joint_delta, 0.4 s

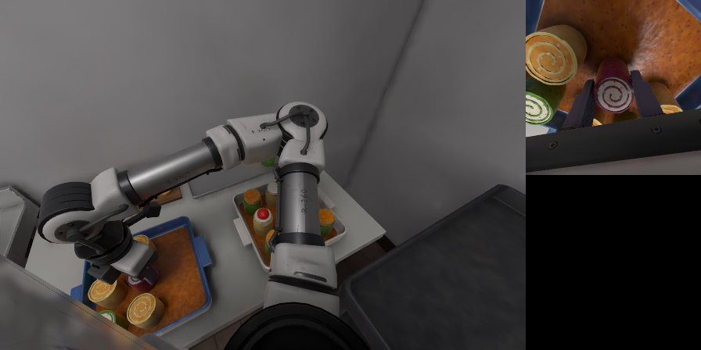R joints -10 104 -81 135 -74 86 -39, 300 328 51, -1 0 -100, 7 -100 0, 41. Torso joints 595. Base. Head 22 45. Camera 245 31 509, 66 26 -71, 37 -93 0

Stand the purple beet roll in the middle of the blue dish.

R501500501502500500501525 B500500500
